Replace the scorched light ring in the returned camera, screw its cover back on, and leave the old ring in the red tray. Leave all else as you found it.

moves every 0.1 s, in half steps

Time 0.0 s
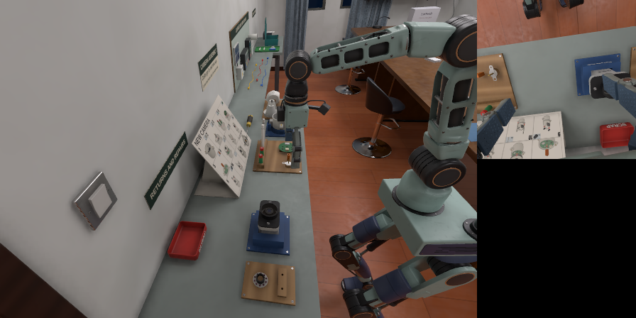C538 R533618413499600500498500400138e619536397

hold
B500499500
B501497500
B502493500
B502490500
B503487500
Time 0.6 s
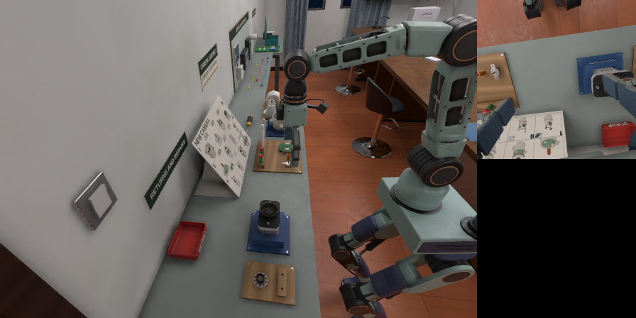C538 R532618415499600501498501400138e618536400

B504484500
B505480500
B505477500
B506475500
B506472500
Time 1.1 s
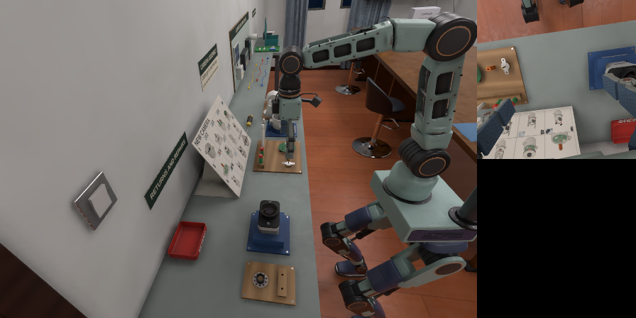C538 R530618426499600501498501400138e616536411

B507471500
B507468500
B508467500
B509464500
B509463500
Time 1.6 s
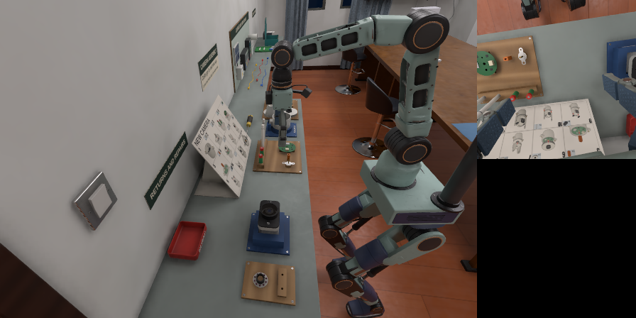C538 R526618444499600501498501400138e613536428

B509462500
B509462500
B509461500
B509461500
B509461500
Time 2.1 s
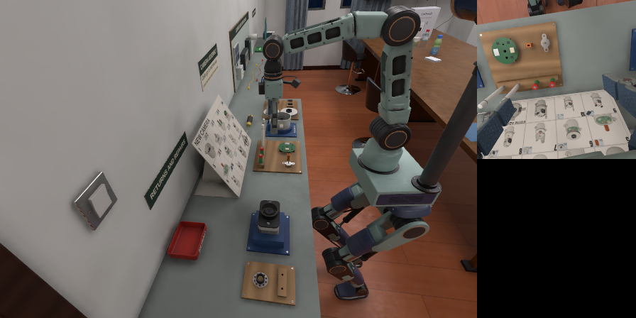C538 R522618465499600500498500400138e608536449

B509460500
B509462500
B509463500
B509464500
B508465500
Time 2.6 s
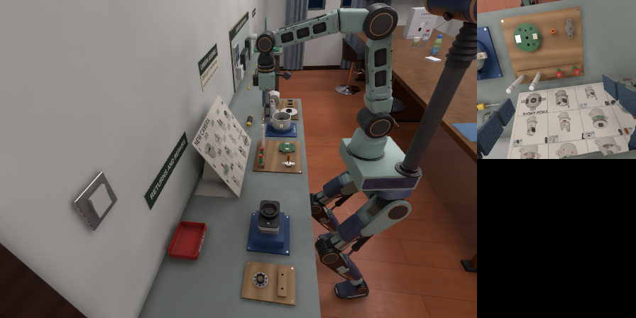C538 R518618486499600500498500400138e604536470

B508467501
B507469501
B507471500
B506473499
B506476500
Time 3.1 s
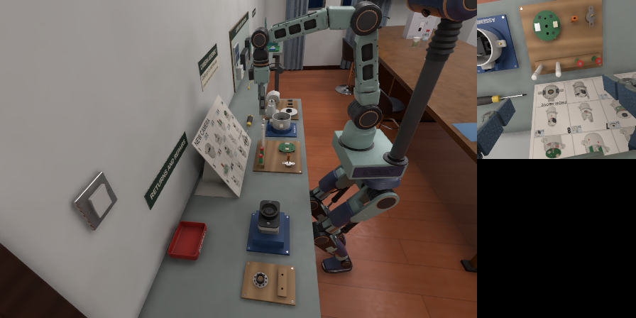C538 R514618503499600500498500400138e600536487

B505478500
B504481500
B503485500
B503488500
B503491500
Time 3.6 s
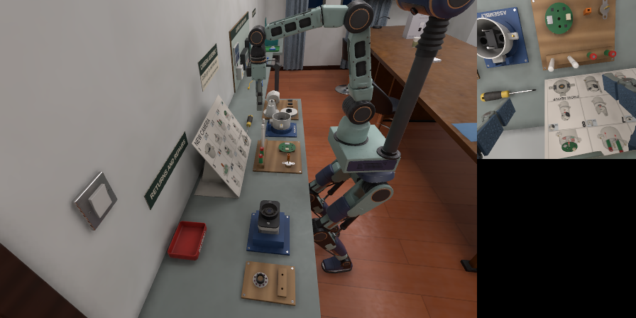C538 R512618512499600500498500400138e598536497

B502495500
B500498500
hold
hold
hold
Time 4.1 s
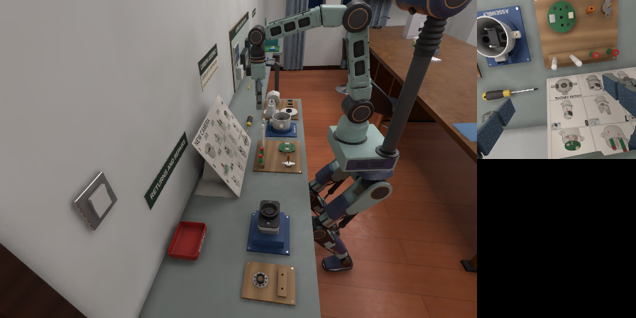C538 R512618514499600500498500400138e598536498

R495510524498518500460
R493520552496538500460
R488530574494554500460
R486536584494562498460
R486538588492566498460
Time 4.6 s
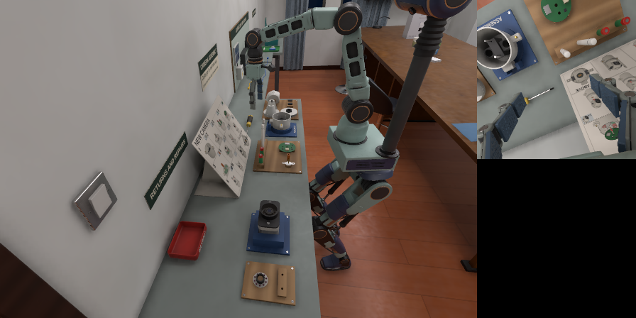C538 R510624528500600497461497408101e591538501

R484536588492564498460
R485534590494564498464
R486536588494564496500
R486536588494566496500
R485536590494566496500
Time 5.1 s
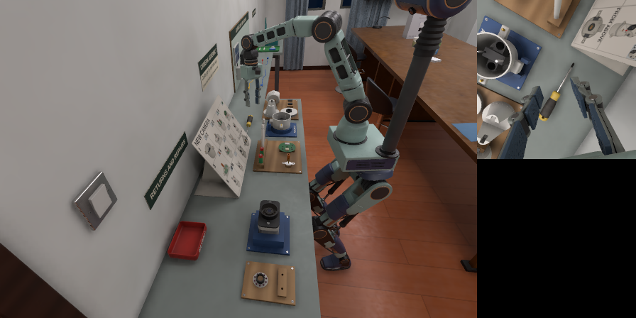C538 R505634552499599489415494448050e576545510

R485536588494564494500
R485536590494564494500
R485536590494564494500
R488536584494560494500
R490540560496544494500
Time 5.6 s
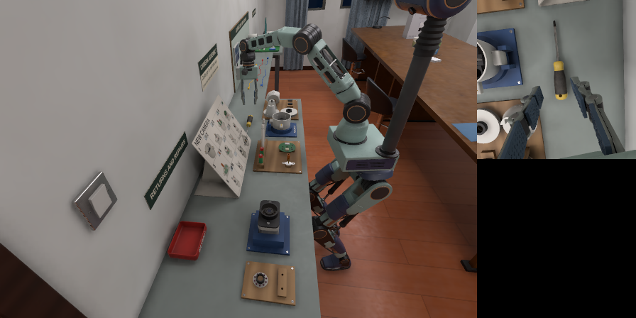C538 R502643576498599484400499505050e562559524

R493540532498526498500
R496524512500510500500
hold
hold
hold
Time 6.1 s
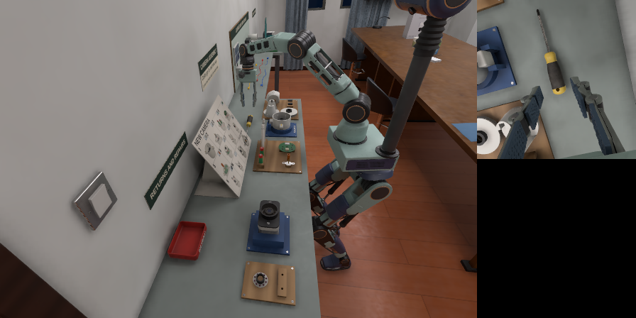C538 R501649580497598483401500517050e559563528

hold
R502526498
R502554496
R502568496
R502568496
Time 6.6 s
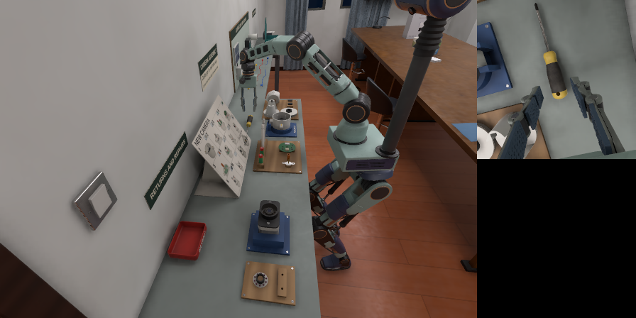C538 R501658580497598483401500517050e558565528

R502558496
R502546498
R502538500
R500532500
R500518500
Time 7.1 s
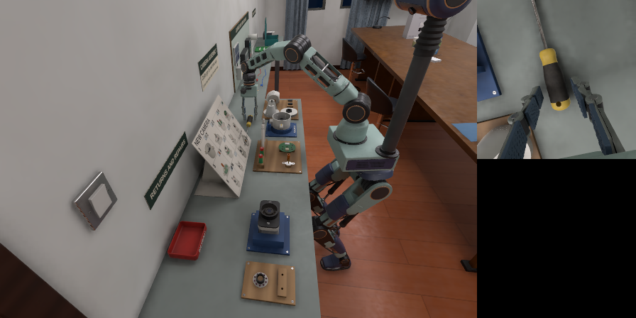C538 R501671579497598483401500517050e555568529

R500506500
hold
R500500500500500500460
R500500500500500500460
R500500500500500500460
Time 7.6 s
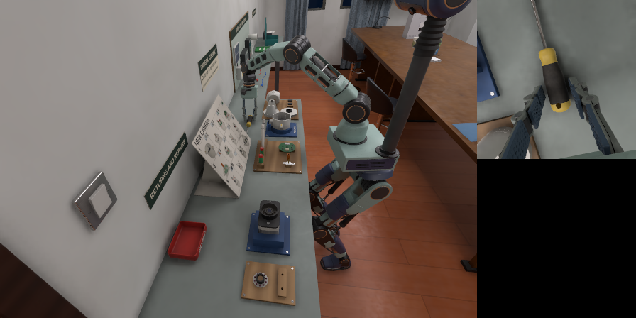C538 R502672579497598483401500517038e555568529

R500500500500500500462
hold
hold
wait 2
R500478500
R500456496
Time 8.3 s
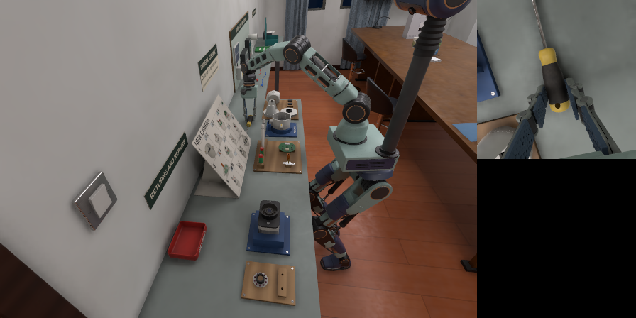C538 R502670579497598483401500517033e556568529

R505438480502500500500
R509430460
R514420446502500500500
R516418442502500498500
R514414440504500498500
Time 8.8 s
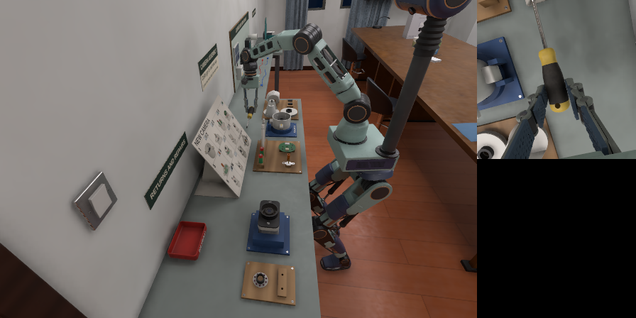C538 R504651569497599485401499517033e564555519

R514414440
R514416442502500498500
R514418442502500498500
R516424432502500498500
R518434424504500498500
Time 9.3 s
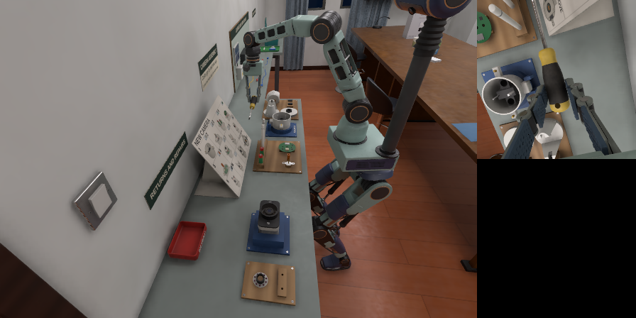C538 R508629552497599489401499517033e578544507

R520450415
R523468405502498498500
R525484403502500498500
R525494401504500498500
R523500401
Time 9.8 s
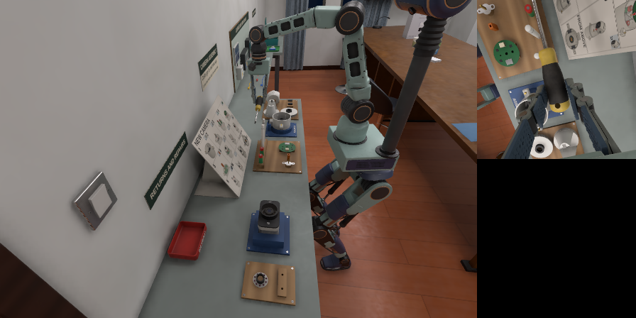C538 R514621527498600494401499517033e596537498

R523500401502500498500
R523500401502500498500
R525498399502500498500
R525498401502500498500
R525500399502500498500
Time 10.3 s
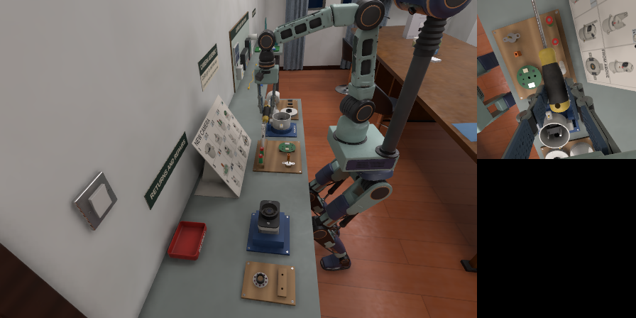C538 R521621499499600497401499517033e608535496

R525500403502500498500
R523500405502500498500
R520500419
R514500440502498500500
R507498468
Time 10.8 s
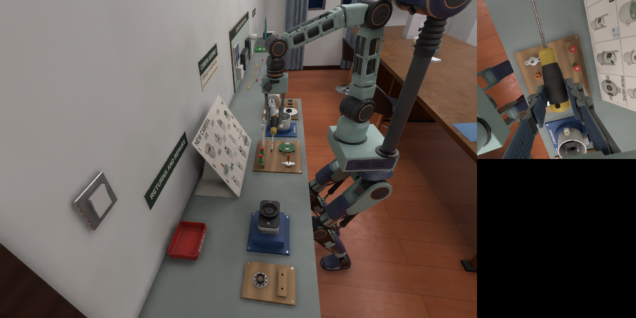C538 R526621477499600501401499517033e611534495

hold
R500500500
hold
hold
B500502500
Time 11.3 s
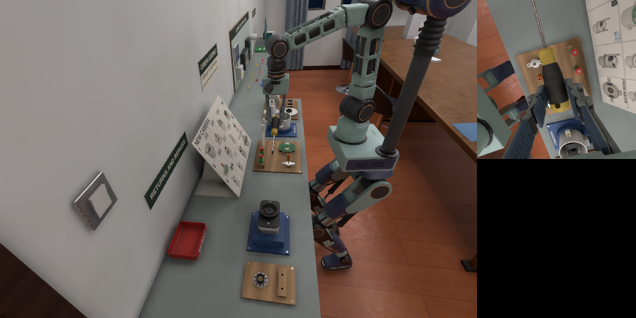C538 R527621475500600500401499516033e611534495

B501505500
B501510500
B502514500
B502517500
B503520500
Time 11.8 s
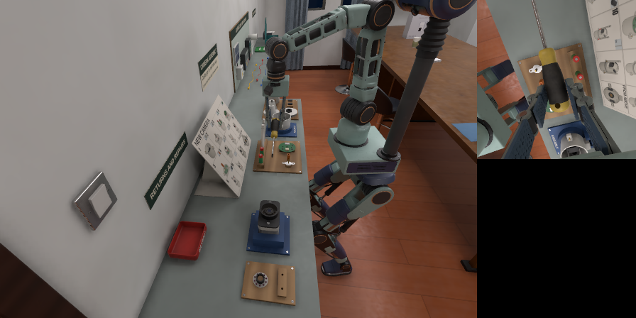C538 R526621470500600500401499516033e610534489

B503523500
B504527500
B504529501
B504531501
B504534500
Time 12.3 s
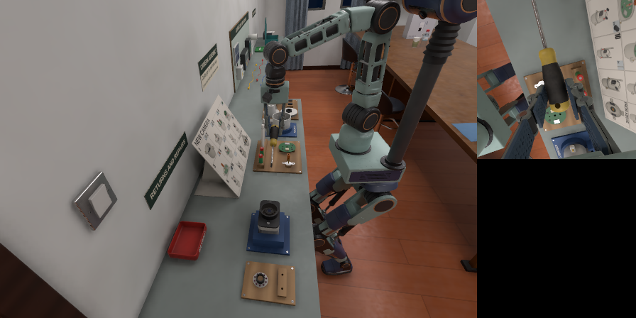C538 R524621455500600500401500516033e608534475

B505536500
B505537500
B505538500
B505539500
B505539501
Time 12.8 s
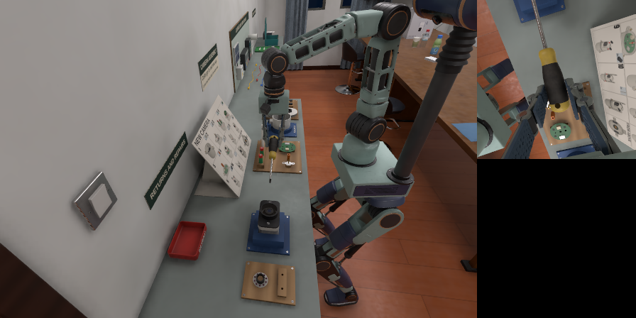C538 R520621435500600500401499516033e605534454

B505538501
B505538500
B505536500
B505535500
B505534500
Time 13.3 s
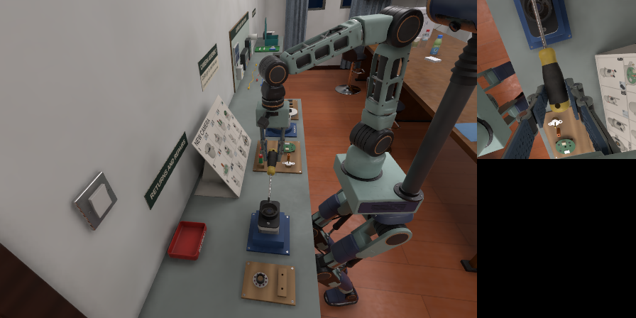C538 R517621414500600500401499516033e601534434

B504532500
B504529501
B504525501
R500498500498500500500 B503523500
B502520500
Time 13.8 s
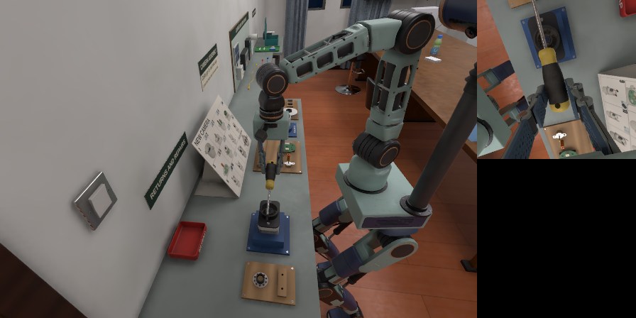C538 R515621399500600500401500516033e599534419

B502516500
R500500502 B502512500
B501509500
B501505500
hold
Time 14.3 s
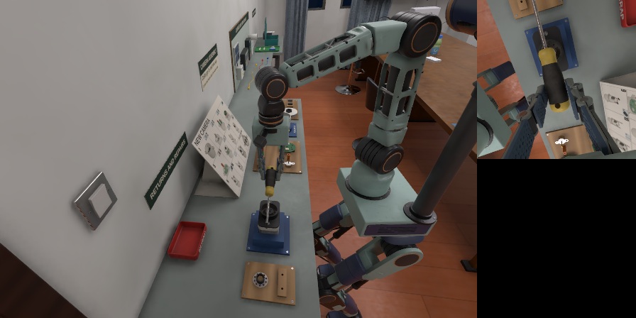C538 R514621393500600500401500516033e598534413

hold
hold
hold
hold
R503484522508500498500
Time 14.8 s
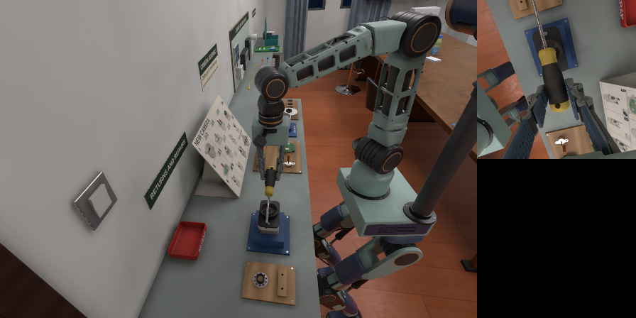C538 R514620393500600501401500516033e598534413

R506468546516500497500
R510472572516500497500
R513488588516500499500
R515496597514500498500
R515502597514500496500
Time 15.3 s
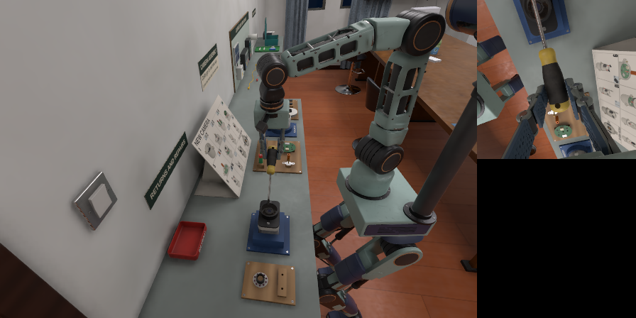C538 R517616415502599515401500516033e601534415

R513516592516500497500
R513536584518500497500
R510560564518500499500
R507578544518500499500
R503590526516500497500
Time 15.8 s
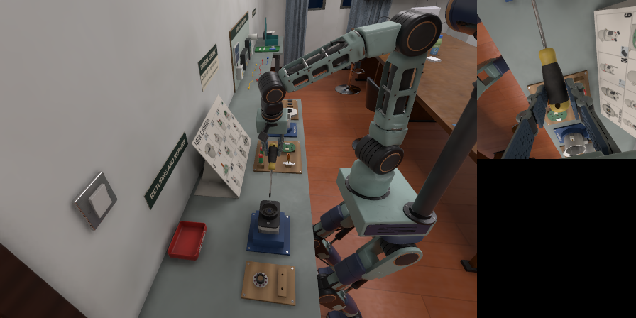C538 R520631433505595530401500516033e600534415

R502588510514500496500
R498570488510500498500
R497544466506498500500
R494514454
R492488452498500502500
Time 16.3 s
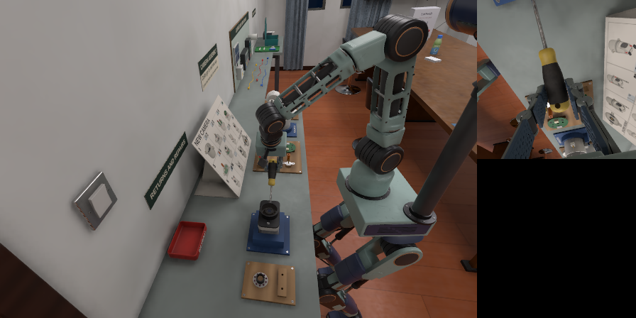C538 R518643427506593537401500515033e590535411

R492468452492500502500
R494456448486500502500
R492454446480500501500
R490458446478500503500
R488464442476500505500
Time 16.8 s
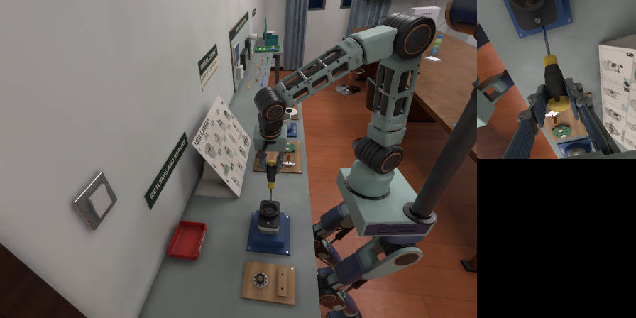C538 R516632412504597523401500515032e594535412

R490466436474500505500
R490474440474500503500
R490482446478500503500
R492488450480502503500
R493488458482500503500
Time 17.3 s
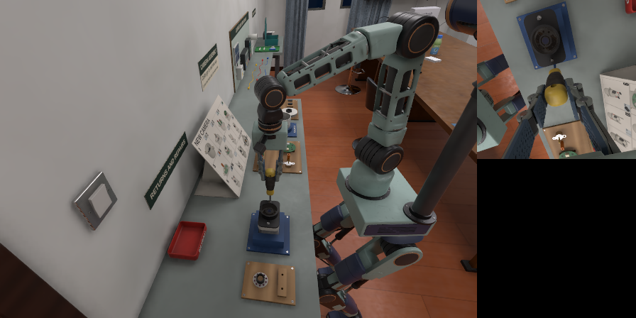C538 R514627397501600504401500516032e597534412

R496480488486500502500
R501468516
R505446524
R503424518
R502412514
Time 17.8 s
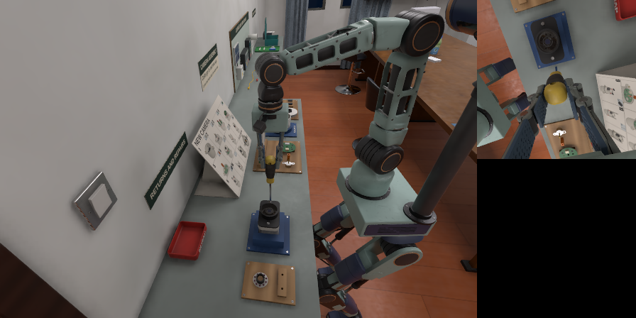C538 R514612400500600499401500516031e600534414

R502414514
R502430510
R502450506
R500472504
hold
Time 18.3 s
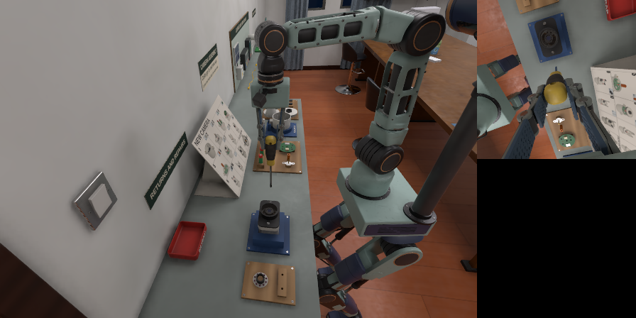C538 R515598402500600499401500516031e601534415

hold
hold
R495500470502522500500
R492502442502542500500
R492516442502544500500
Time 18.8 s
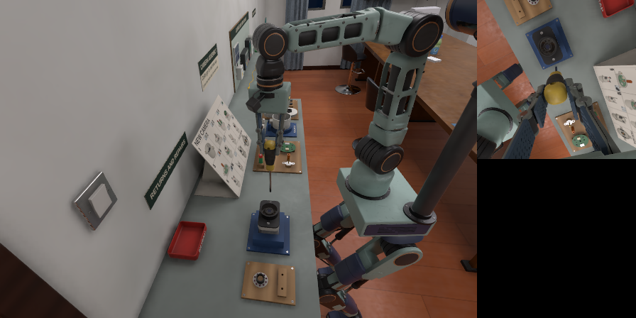C538 R513599394500600500406500535031e599534414

R495528462500538500500
R499522484498522500500
hold
hold
hold
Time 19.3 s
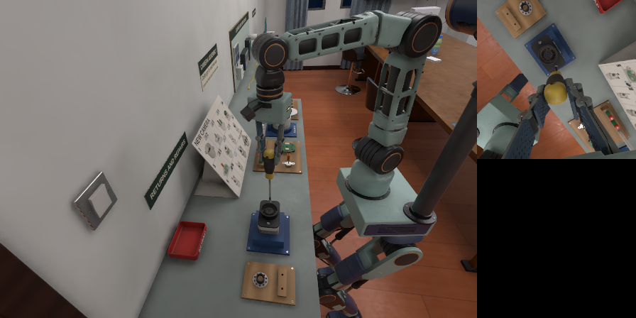C538 R513602391500600500412500547031e598534413

R500500500502500500500
R500504500
R500508498
R500512500
R500512500
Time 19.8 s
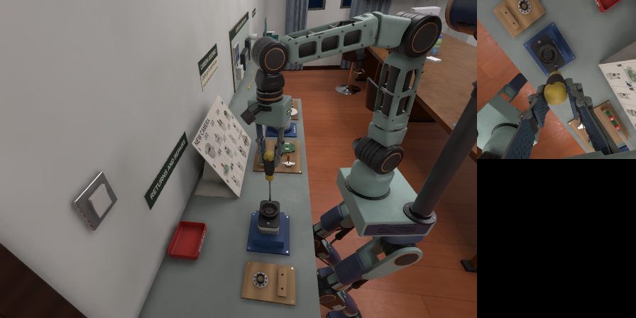C538 R513604391500600501412500547031e598534413

R500510500
R500510500
R500510500
R500500500
hold
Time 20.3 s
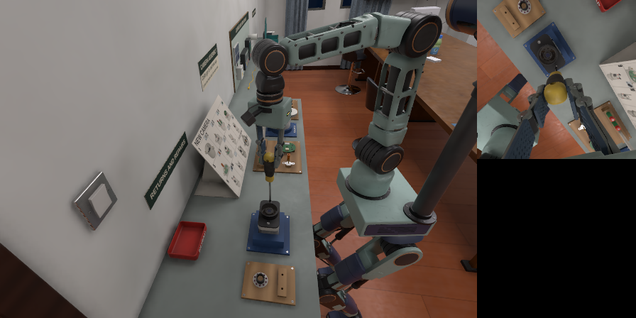C538 R513605391500600500412500547031e598534413

hold
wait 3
R498506502
R498510502500492502500
R498510500500454502500
R496510500500410502500
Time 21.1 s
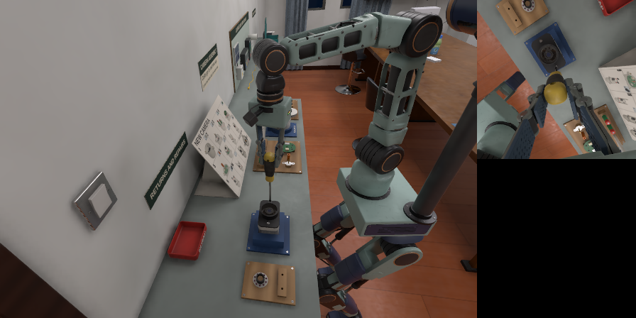C538 R513605391500600500406500533031e598534413

R496510500500390500500
R498508500500384500500
R498508498500384502500
R498508498500386502500
R498508498500384500500
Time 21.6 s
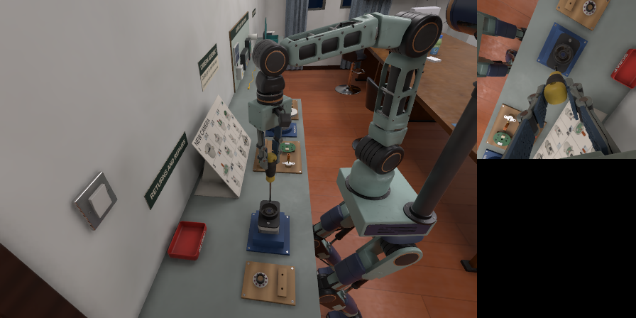C538 R513605391500600500424500436031e598534413

R498508498500384500500
R498508498498386500500
R498508500498382500500
R500508498498384502500
R500508498498384502500
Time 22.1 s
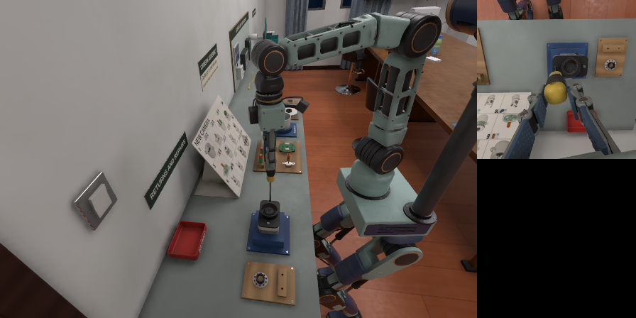C538 R513605391500600500521500402031e598534413

R500508498500384500500
R500508498500384500500
R500508500498386500500
R502508500498384500500
R500508500500384500500
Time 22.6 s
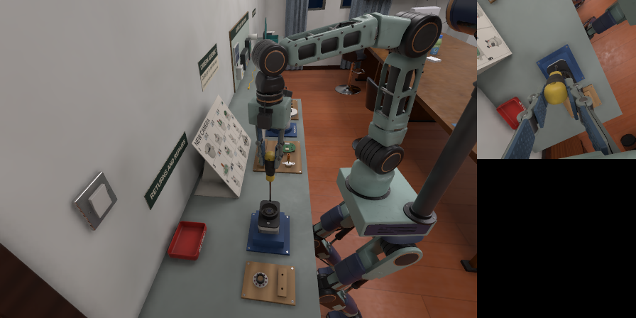C538 R513605391500600499596500471031e598534413

R500508500500384500500
R500508502498384500500
R500508502498386500500
R500508502500384500500
R500508500500392500500
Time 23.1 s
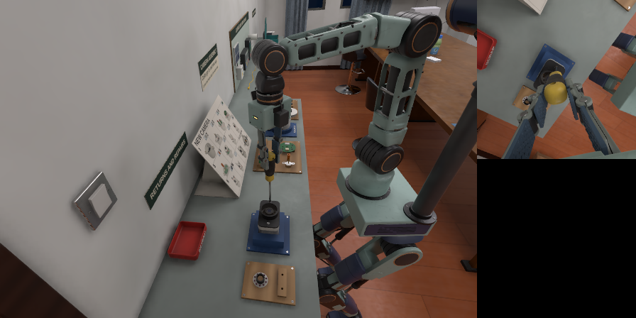C538 R513605391501600500572500569031e598534413

R500508500500430500500
R500508502500474500500
hold
hold
R500496500
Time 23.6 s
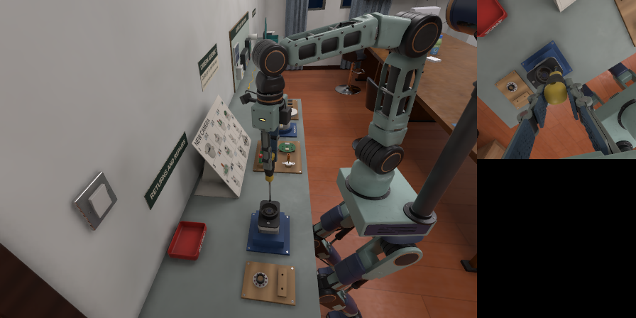C538 R513605391500600500547500588031e598534413

R500486500500508500500
R500486500500548500500
R500494498502590500500
R498498498502610500500
R498498498500612500500
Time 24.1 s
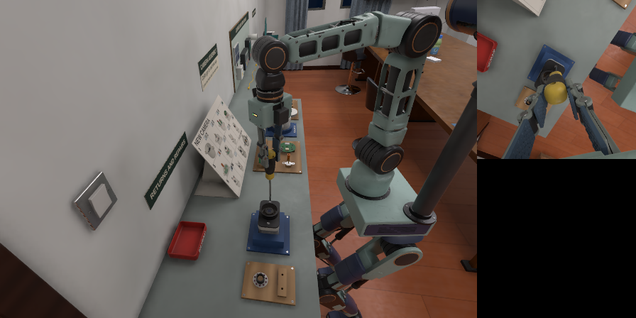C538 R513603391500600500587499549031e598534413

R498500498500612500500
R498500500500614500500
R498500500502614500500
R500500500500612498500
R498500500500614498500
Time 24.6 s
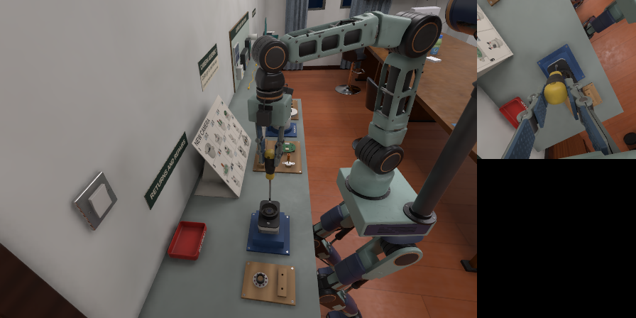C538 R513603390500600500586500449031e598534412

R498500500500616500500
R498500502502614500500
R500500502502616500500
R500500502500614500500
R500500502500612500500
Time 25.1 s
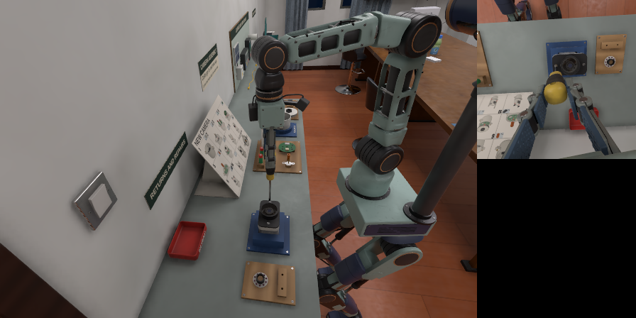C538 R513604391500600500495500400031e598534413

R500498502500614500500
R500500500502616500500
R500500500500614500500
R502500502500614500500
R502498502500616498500
